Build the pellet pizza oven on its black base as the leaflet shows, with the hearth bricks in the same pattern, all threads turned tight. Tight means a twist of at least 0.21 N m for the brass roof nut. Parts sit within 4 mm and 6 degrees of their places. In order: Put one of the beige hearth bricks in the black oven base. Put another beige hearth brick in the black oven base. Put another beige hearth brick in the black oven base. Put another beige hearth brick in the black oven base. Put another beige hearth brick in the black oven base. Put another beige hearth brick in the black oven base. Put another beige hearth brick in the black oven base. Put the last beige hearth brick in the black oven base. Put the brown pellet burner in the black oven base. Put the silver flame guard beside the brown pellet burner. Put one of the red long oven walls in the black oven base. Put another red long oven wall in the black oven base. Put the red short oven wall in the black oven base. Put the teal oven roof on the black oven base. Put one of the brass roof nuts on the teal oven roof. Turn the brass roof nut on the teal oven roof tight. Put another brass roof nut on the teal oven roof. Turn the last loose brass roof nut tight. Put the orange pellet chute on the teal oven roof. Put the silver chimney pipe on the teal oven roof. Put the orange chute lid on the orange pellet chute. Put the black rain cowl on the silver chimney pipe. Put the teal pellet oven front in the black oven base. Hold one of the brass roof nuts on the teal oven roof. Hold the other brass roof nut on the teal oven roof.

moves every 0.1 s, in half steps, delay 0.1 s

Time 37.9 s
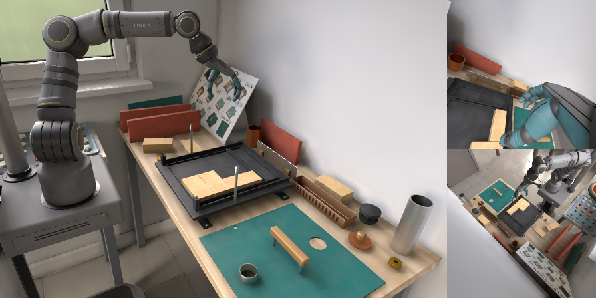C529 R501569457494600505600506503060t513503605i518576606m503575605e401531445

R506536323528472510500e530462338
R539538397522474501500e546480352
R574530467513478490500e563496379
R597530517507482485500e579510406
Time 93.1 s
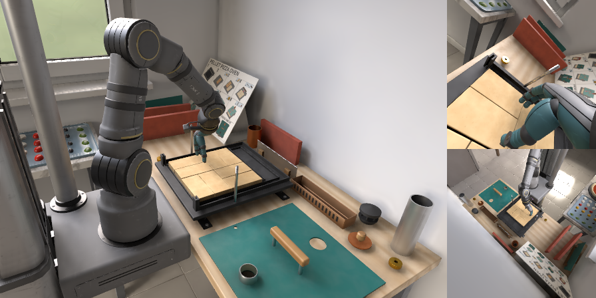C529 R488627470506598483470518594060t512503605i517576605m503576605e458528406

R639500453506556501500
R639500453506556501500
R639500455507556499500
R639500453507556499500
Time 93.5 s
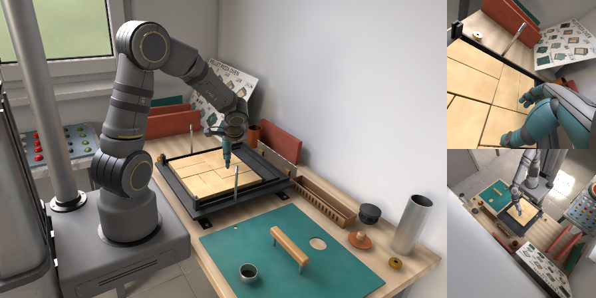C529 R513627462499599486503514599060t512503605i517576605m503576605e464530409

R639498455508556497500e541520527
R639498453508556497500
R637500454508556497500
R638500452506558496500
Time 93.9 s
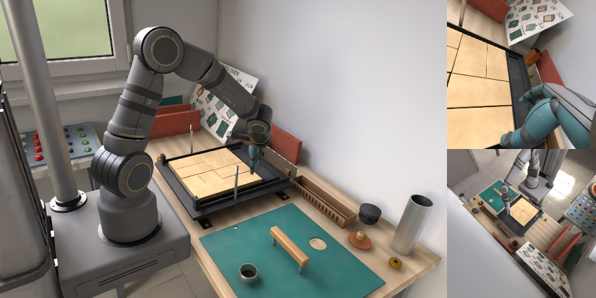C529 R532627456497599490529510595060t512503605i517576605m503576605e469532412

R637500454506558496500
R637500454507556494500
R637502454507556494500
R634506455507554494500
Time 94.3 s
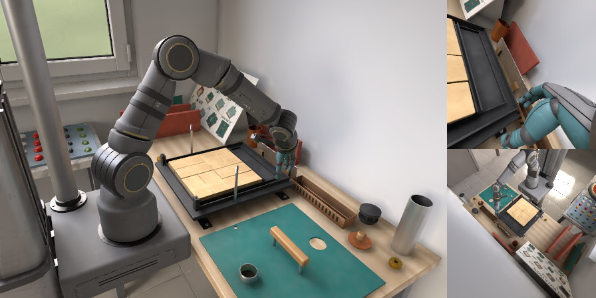C529 R556627449496600496560506579060t512503605i517576605m503576605e480539417

R629512457505554494500
R613524463505550494500
R587536471503542493500
R558538482502530495500e530542520
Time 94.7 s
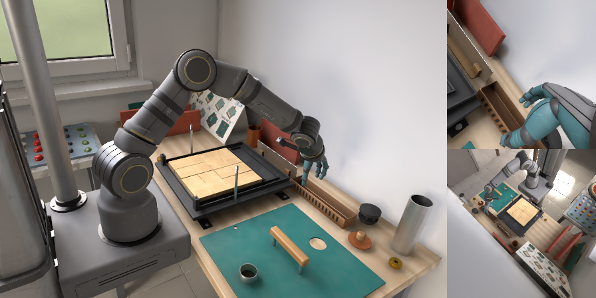C529 R574629443498600499579503562060t512503605i517576605m503576605e487545419

R531526490502518496500
hold
hold
hold
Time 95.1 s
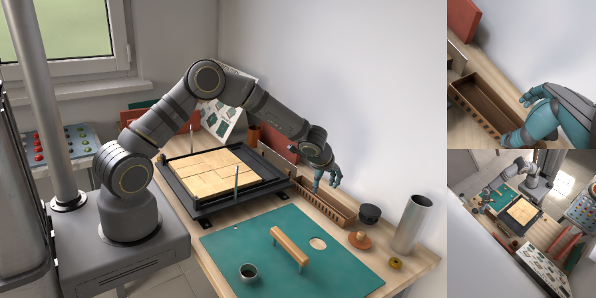C529 R581634441500600500586500551060t512503605i517576605m503576605e491551422

hold
hold
R500500500
R499500502
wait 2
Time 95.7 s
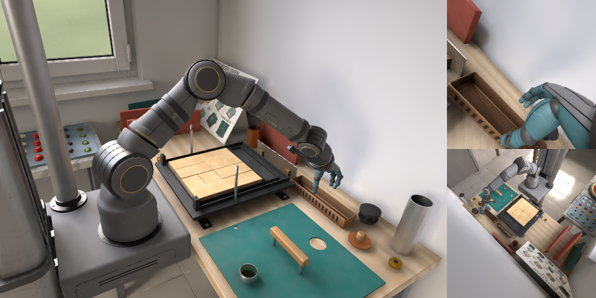C529 R581634441500600500586500550060t512503605i517576605m503576605e491551422

R500512500
R500524500
R498534499
R498536499
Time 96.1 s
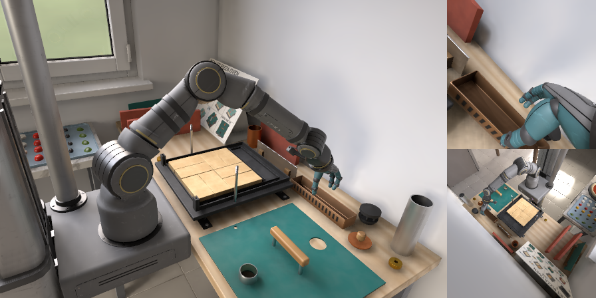C529 R581636441500600500586500551060t512503605i517576605m503576605e491551422

R498532499
R500528500
hold
R500508500
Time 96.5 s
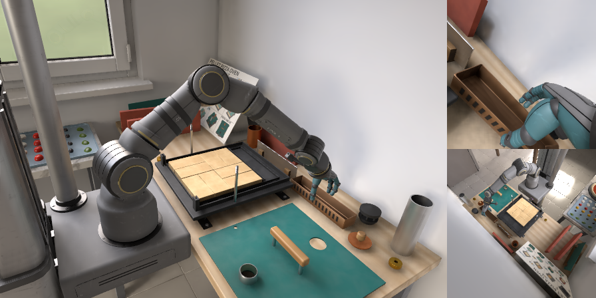C529 R581642441500600500586500550060t512503605i517576605m503576605e493553421

R500502500
Rt500502500i500498500m501497500
Rt500504500i500496500m501495500
R500500500m500495500
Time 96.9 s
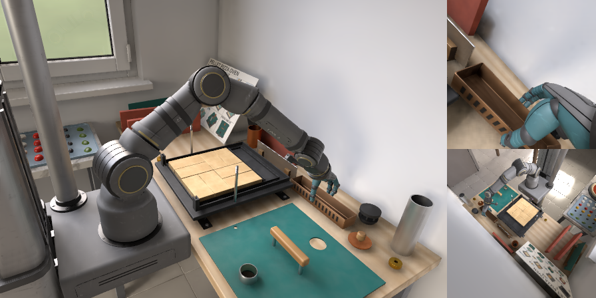C529 R581642441500600500586500550057t512505605i517574605m504574605e493553421

Rt500504500i500496500m500495500
Rt500504500i500496500m500495500
Rt500504500i501496500m500495500
R501500498t500504500i501495500m500501500
Rt500503500i500498500m500499500
Rt501512499i499493499m500495499
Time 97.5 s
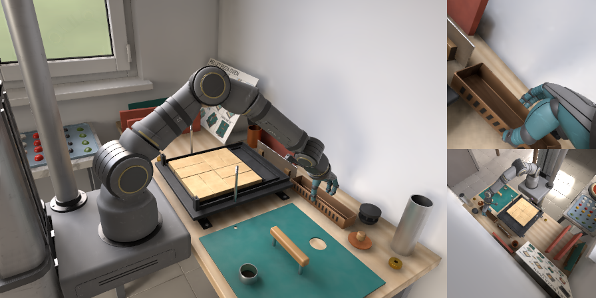C529 R581642441500600500586500550048t513509605i518569605m504569605e493554421

Rt501521497i499488498m500491498
Rt501523496i500486498
Rt502525495i500485498m500490498
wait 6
R500484500
R500464500
R500426500
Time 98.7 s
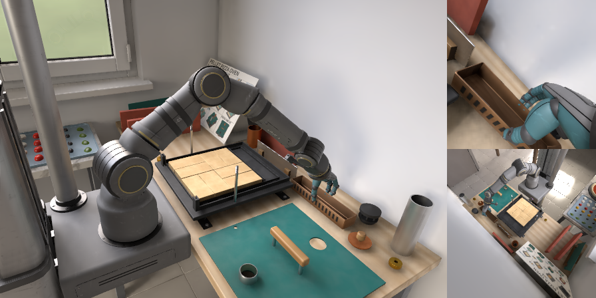C529 R581642441500600500586500550045t513510605i518568605m503569605e493553421

R497390501
R493362501
R487350505e445454501
R477348507498500499500
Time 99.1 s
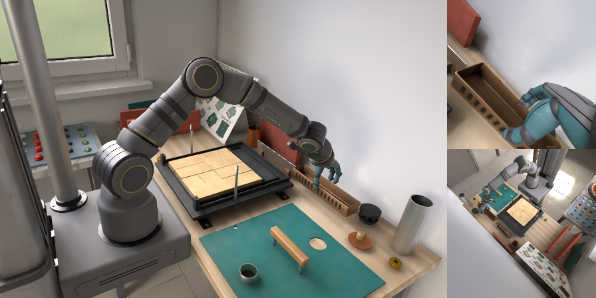C529 R580625442500600500586500551045t513510605i518568605m503569605e486546421

R464352512
R443362520
R422380528
R397414539
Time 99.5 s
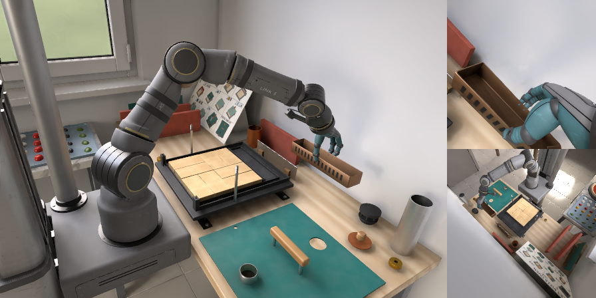C529 R576605443500600500586500551045t513510605i518568605m503569605e478540420

R379448549
R370476560t500524495i499484497e399456461
R369492573
R377498588
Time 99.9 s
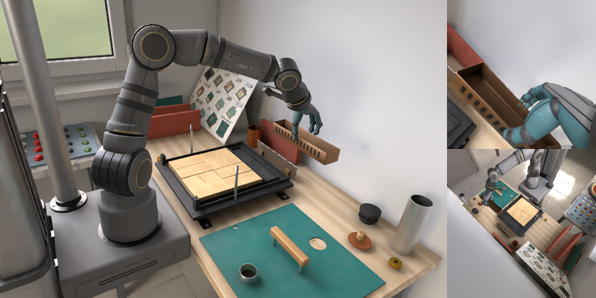C529 R556594451501600500587499550045t513510605i517568605m503569605e459530414

R389502601
R404512611
R420528615
R436560603
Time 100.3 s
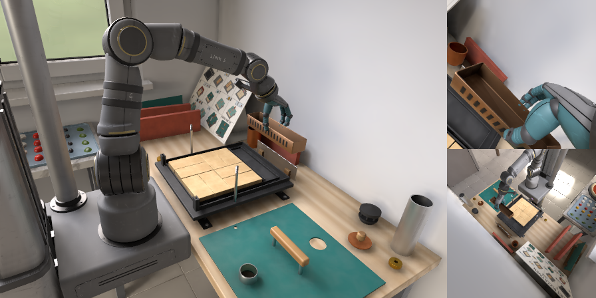C529 R540595465501600500586500550045t512510605i517568605m503568605e452529413

R452592584
R468618556e497536566
R480628535
R491620516
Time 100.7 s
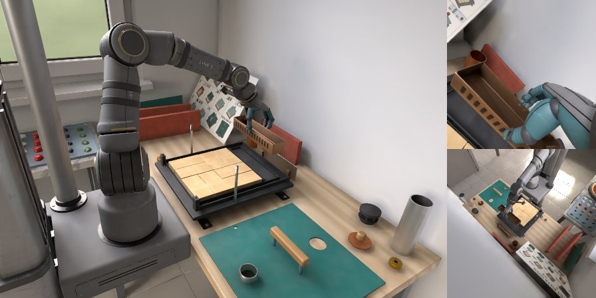C529 R530609480500600499586500550045t512510605i517568605m503568605e448535425

R498600505
R500564500
R501532498
hold
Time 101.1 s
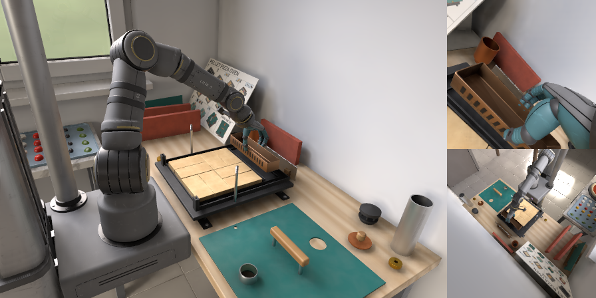C529 R530624482500600499586500550045t512510605i517568605m503568605e451538429

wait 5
R503496499
hold
hold
R502496496
